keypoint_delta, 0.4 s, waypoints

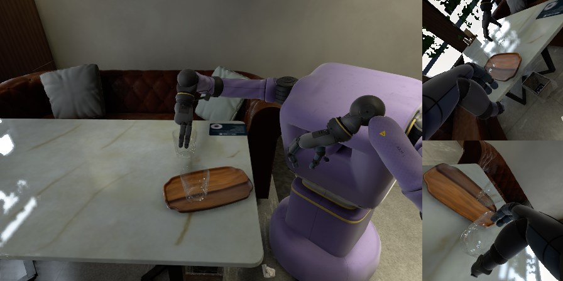R -98 478 794, -18 98 0, 1 0 -100, 83, tips 18 -14 103, 26 87 106, 7 87 106. L 249 436 581, -9 99 -6, 97 7 -23, 28, tips 17 -18 106, 26 -62 106, 7 -62 106. Camera 596, -1 53 85, 100 1 0

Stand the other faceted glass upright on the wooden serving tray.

R584505434471500465535500504t494513502i500469498m500481500 L500500500t500499499i500500500m500500500
